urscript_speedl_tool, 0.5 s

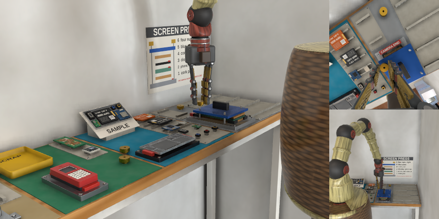R 115 285 1240, 0 100 0, 94 0 35, 26. Base. Camera 366, -1 25 97, 100 2 0

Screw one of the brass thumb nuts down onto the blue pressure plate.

speedl(in_tool([-0.001, -0.006, 0.013, 0.00, 0.02, 0.31]), a=5)
rq_move(216)
set_base([0.000, 0.000, 0.000])
